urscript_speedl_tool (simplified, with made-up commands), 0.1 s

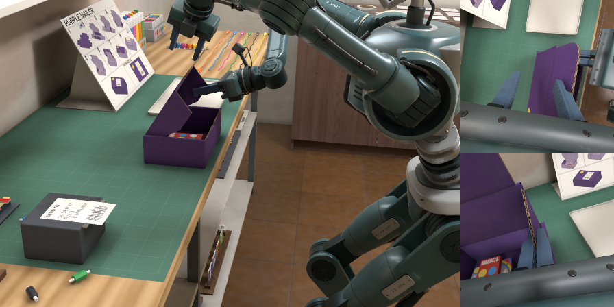R -72 494 1506, -93 31 19, 21 4 98, 2. L -103 365 1439, -26 86 45, 91 37 -18, 52. Base. Camera 615, 1 41 91, 100 -3 0

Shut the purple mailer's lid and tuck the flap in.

right: speedl(in_tool([0.000, 0.000, 0.000, 0.00, 0.00, 0.00]), a=5)
right: rq_move(255)
left: speedl(in_tool([-0.043, 0.081, 0.121, -0.46, -0.04, -0.20]), a=5)
left: rq_move(134)
set_base([0.000, 0.000, 0.00])
